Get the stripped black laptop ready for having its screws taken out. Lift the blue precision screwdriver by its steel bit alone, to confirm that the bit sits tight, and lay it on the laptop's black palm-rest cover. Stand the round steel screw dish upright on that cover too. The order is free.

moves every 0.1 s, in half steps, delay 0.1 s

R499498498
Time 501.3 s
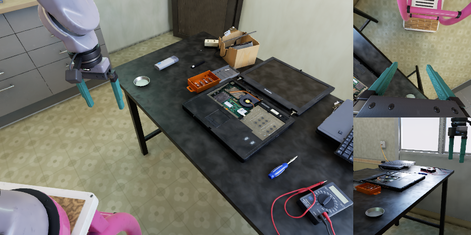C548 R446604357500600500401500514080e440451319

R499502513
R502510539
R505520566
R508528586
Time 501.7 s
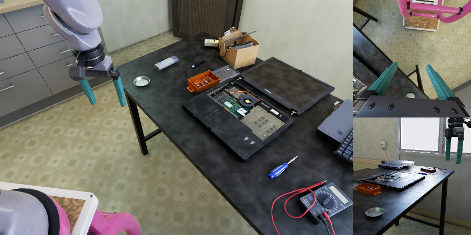C548 R448607367500600499401500514080e441455325

R508530597
R508530602
R509532603
R511532603
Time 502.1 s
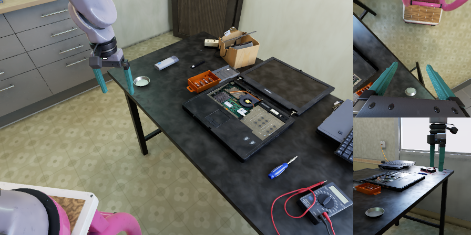C548 R449614387500600499401500514080e442466339

R510530601
R508530602
R508532602502498499500
R509532603
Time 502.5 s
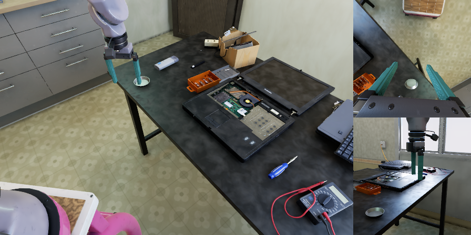C548 R452621409500600499401500513080e443480351

R509530603
R508530602
R509534599
R509542599
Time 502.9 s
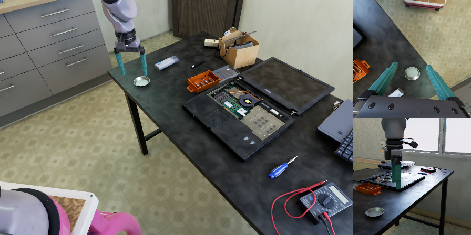C548 R454629431500600499401500513080e444497362

R509548588
R506556572
R502556549
R501550528
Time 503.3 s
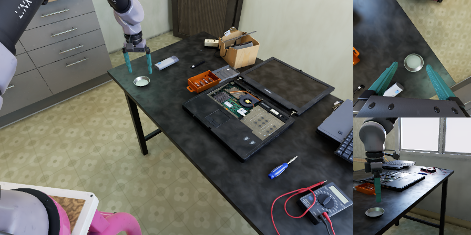C548 R456641447500600499401500513080e445519370

R500532511
R499512503
hold
hold
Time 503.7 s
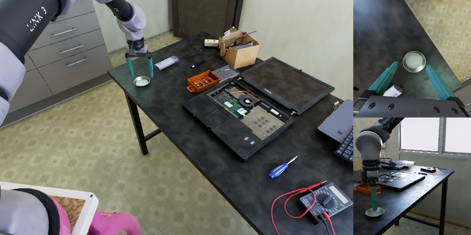C548 R456645449500600500401500513080e445524371

R499498498
hold
hold
R498496496
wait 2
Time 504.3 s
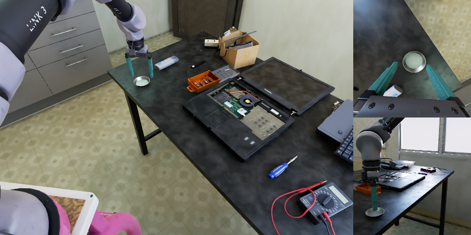C548 R456645448500600500401500513080e445523371

R497498499
R493512499
R488526499500498500500
R490534498
R494530501
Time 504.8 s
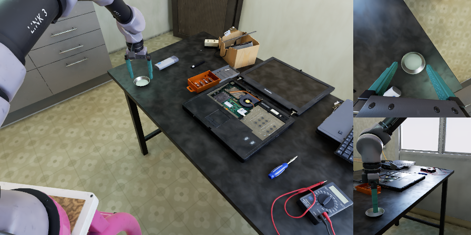C548 R455649448500600499401500512080e444527372

R497524499
R499516498
R499508498
hold
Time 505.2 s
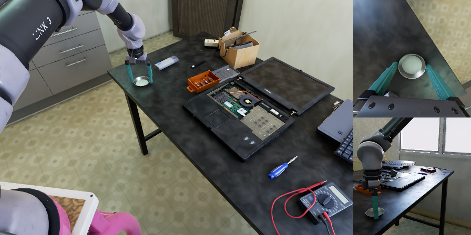C548 R454655448500600500401500512080e444531373

hold
hold
hold
R500496500503500501460
R500496500503500501460
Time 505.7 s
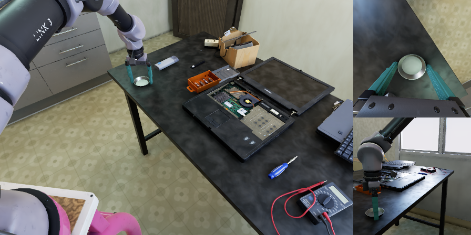C548 R454655449500600500401500512080e444531373

R499498498500500500460
R498498496499500498460
R499494498500500500490
R499476498500500500490
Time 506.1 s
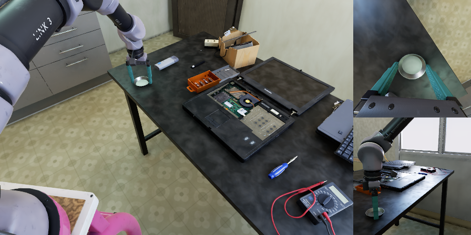C548 R454654449500600500401500512074e444530373

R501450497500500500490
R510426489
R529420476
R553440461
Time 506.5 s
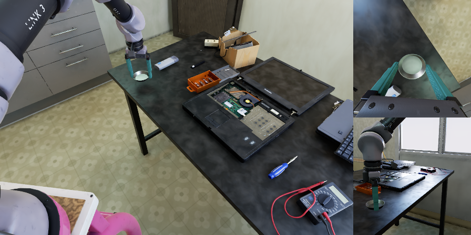C548 R457641446500600501401500512074e446518370

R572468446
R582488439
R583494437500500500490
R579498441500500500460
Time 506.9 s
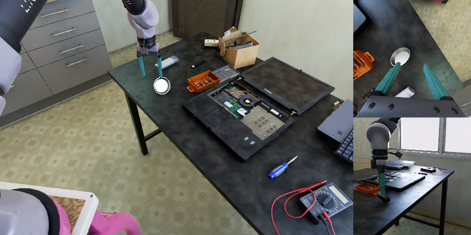C548 R474638434500600501401500512056e456508365

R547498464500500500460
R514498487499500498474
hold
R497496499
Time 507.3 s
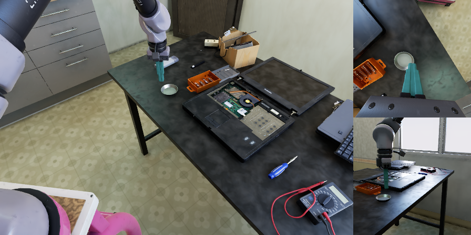C548 R480638430500600500401500512000e460506363

R499498498500500500540
R510506502500510500540
R525518506500522500540
R534526507500526500540
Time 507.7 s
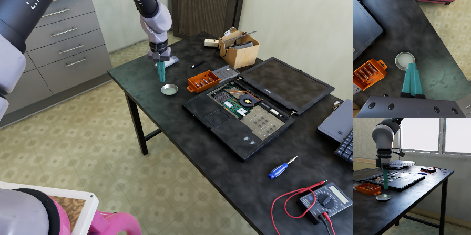C548 R483640431500600500402500520019e461508364

R534526507500524500540
R522516505500516500540
hold
hold
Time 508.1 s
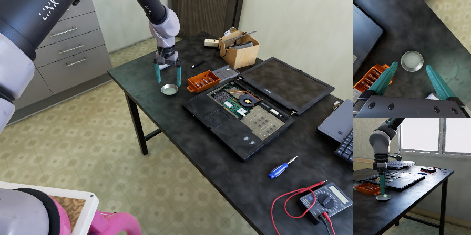C548 R488644432500600500405500531080e463514365

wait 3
R497496499
hold
hold
R499514498
R499532498
R498540496
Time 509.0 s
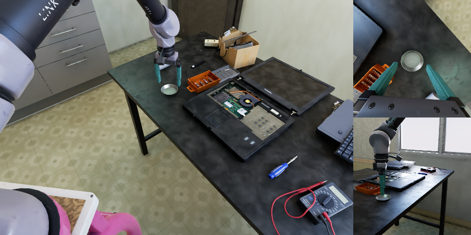C548 R487646432500600500405500531080e463517366

R497534497
R497528499
R500518500
R499508498
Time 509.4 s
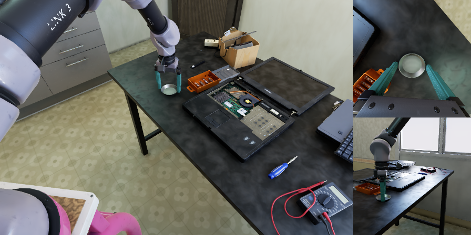C548 R487654432500600500405500531080e464522367

hold
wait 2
R499498498500500500460
R499498498500500500460
R499496498500500500460
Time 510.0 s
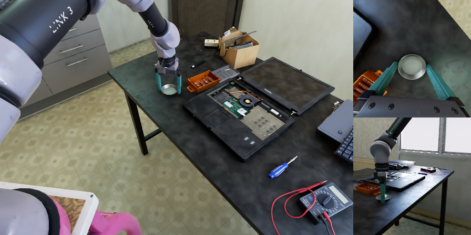C548 R487655432500600500405500531080e464522367

hold
R497496499500500500460
R497498499500500500490
R497486499500500500490
R499464498500500500490
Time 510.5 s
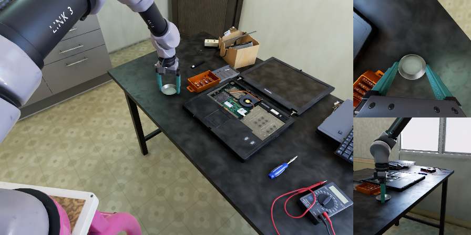C548 R487654432500600500405500531072e464522367

R506438495
R515422485
R531428466
R552452449
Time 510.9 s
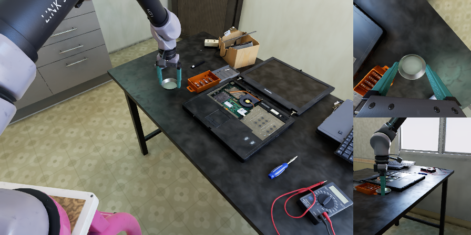C548 R490642430500600500405500531072e465509363

R566476436
R570490431
R572494431
R572498431
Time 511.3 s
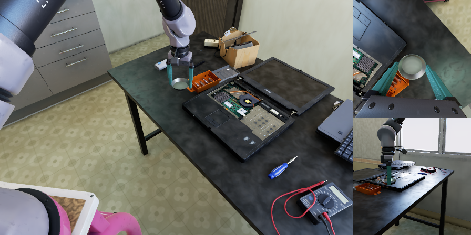C548 R506638414500600500405500531072e475502356

R566500436
R557508442
R543520454
R525530472
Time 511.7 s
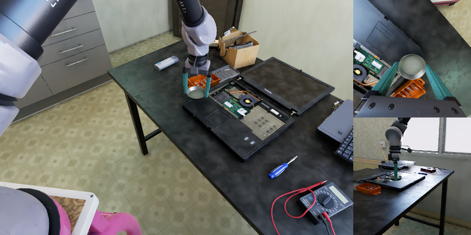C548 R518639403499600500405499531072e485502350

R510526487
R505510496
R501500497
hold
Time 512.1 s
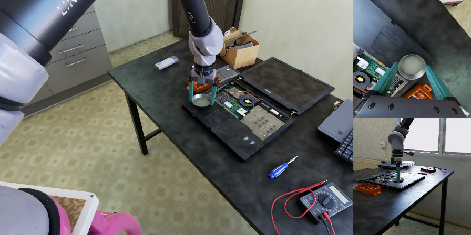C548 R520644401500600500405500531072e487504350

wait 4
R496496500
hold
hold
hold
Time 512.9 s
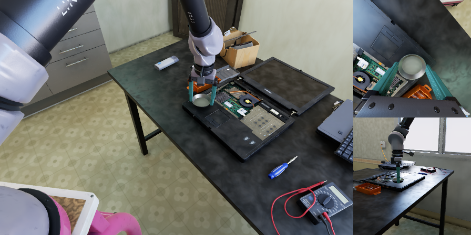C548 R520644401500600500405500531072e486504350

R499506498
R499514498
R499514498
R499508498
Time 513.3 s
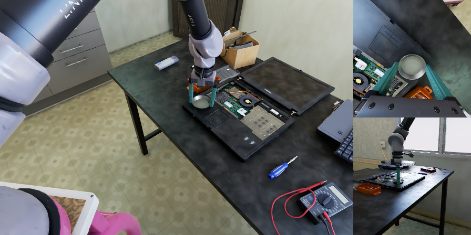C548 R520647401500600500405500531072e487506351

R499504498
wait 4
R499496498
hold
hold
R499496498
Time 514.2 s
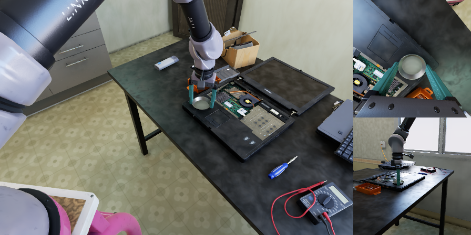C548 R520648401500600500405500531072e487507351

hold
hold
R499498498502500499510
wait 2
R497496499
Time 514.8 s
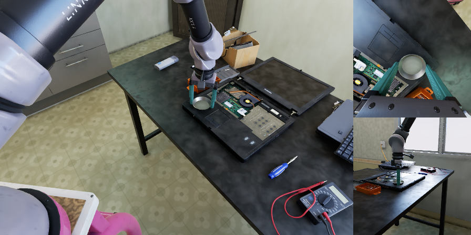C548 R521648401500600501405500531080e487507351

hold
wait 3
R499470498
R502444495
R522428479499502498500
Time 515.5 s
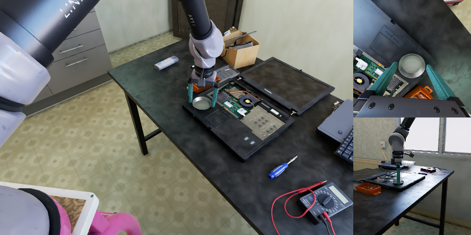C548 R521640400500600501405500531080e487502349

R546436460498504501496
R569460443500512500500
R581486431500520500485
R584498428500526500500
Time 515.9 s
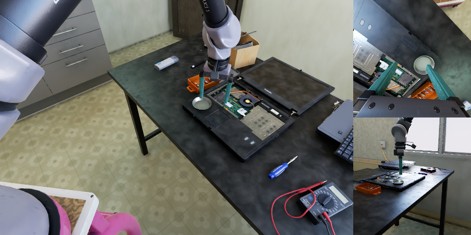C548 R534634389500600500408500539080e493496341

R586500427500530500473
R586502429500532500500
R588502428500532500489
R586502427499530498500
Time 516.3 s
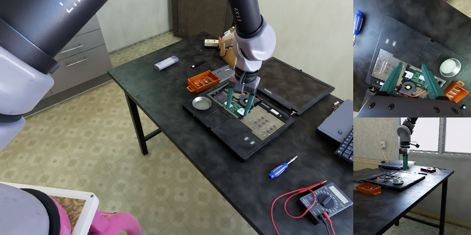C548 R555635372500600500421500561042e503498333

R586502427499532498488
R586500427500532500500
R586500427502532499494
R586502427500528500500
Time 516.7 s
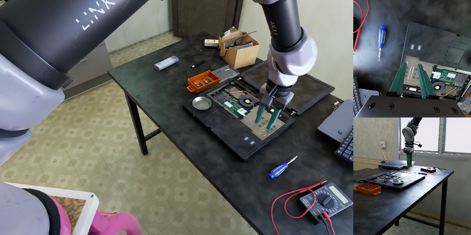C548 R572636358500600500436500576024e512502325

R585504429500524500500
R578512435499516498500
R568520441499508498500
R546532460
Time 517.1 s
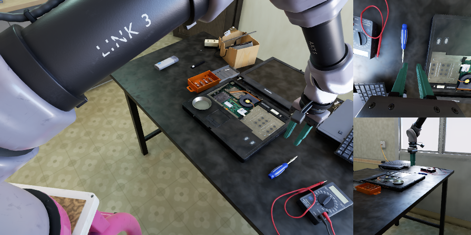C548 R589639344500600499446500584024e521510318

R526534475
R509522491
hold
R500496500
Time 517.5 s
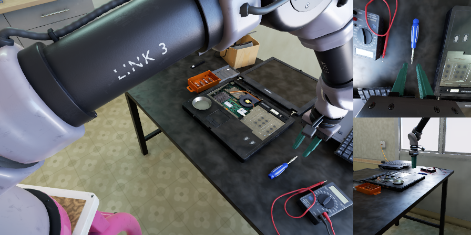C548 R592644341500600499446501584024e524516316

hold
R499500498
R500514500502500499500
R500530500
R500536500
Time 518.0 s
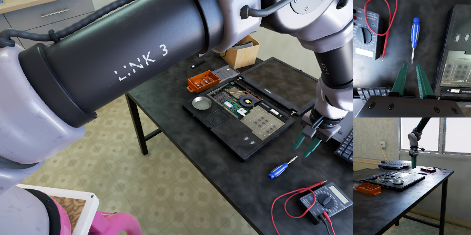C548 R593647341500600500446500584024e525518316

R500534500
R499526498
R497518499
R497508499
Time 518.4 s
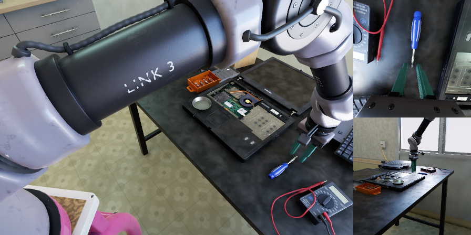C548 R593654341500600500446500584024e526524316

hold
hold
R499496498500502500476
hold
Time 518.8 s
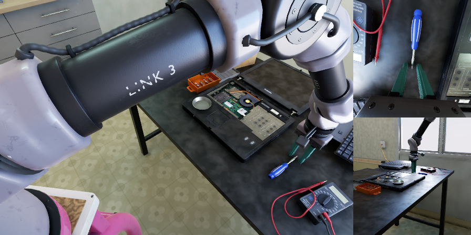C548 R593655341500600500446500584024e526524316

hold
hold
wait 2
R497494499
R497474499
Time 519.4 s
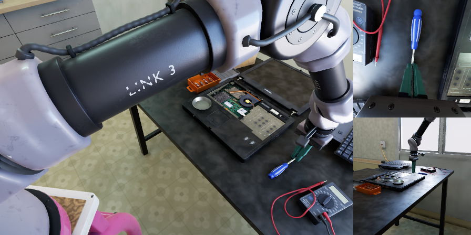C548 R593655341500600500446500584003e526524316

R497450499
R494430501500510500500
R490422502500520500500
R480434509500528500500
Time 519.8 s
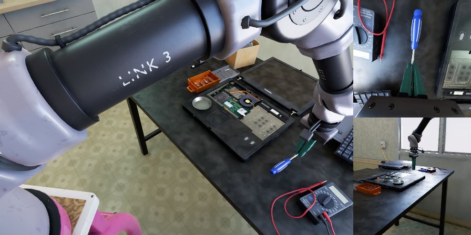C548 R593644342501600500451500587003e523514317

R471452513501532502500
R462470517501534502500
R458482519498536501500
R455490522498536501500
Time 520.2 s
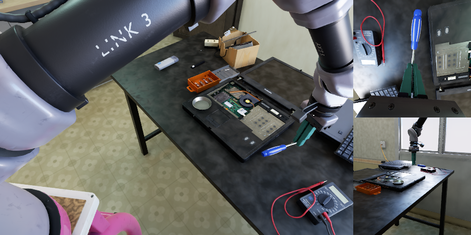C548 R585635345500600500476500597003e517506322

R453494523500534500500
R454496520500534500500
R453498521500534500500
R453500521500534500500
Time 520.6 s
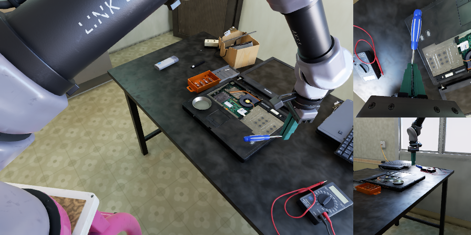C548 R577635350500600500499500600003e510502328

R453502523500534500500
R453514523501532502500
R455528522501528502500
R467536515500518500500
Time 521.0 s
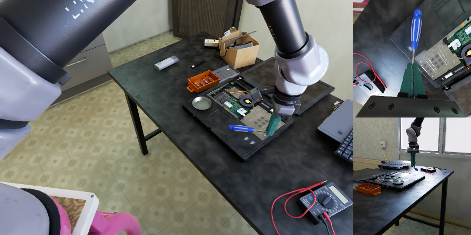C548 R567638355500600500523500597003e504503335

R482536508
R493522499
R497506499
hold
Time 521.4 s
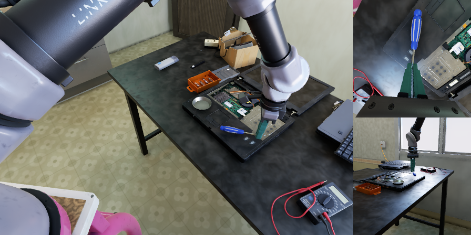C548 R564644357500600500528500596003e504506337

hold
hold
R497504499
R497512499
R497512499
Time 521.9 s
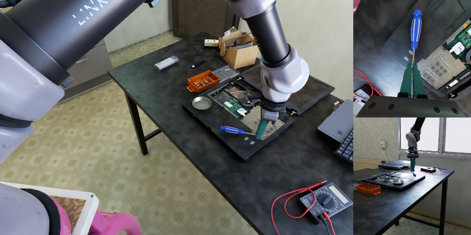C548 R564646357500600500528500596003e505507337

R499508498
hold
hold
R497496499
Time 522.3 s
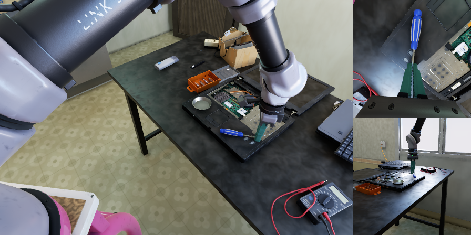C548 R564648357500600500528500596003e505508337

hold
R497496499500500500521
hold
hold
hold
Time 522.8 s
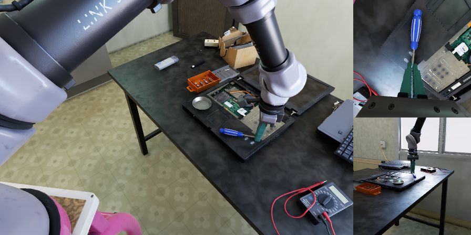C548 R564648357500600500528500596024e505508337

R499494498
R499480498
R497460499500500500521
R497438499
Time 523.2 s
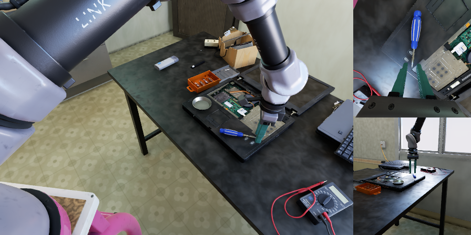C548 R564644357500600500528500596045e504506337

R497426499500500500527
R498424496
R497430499500500500508
R497440499
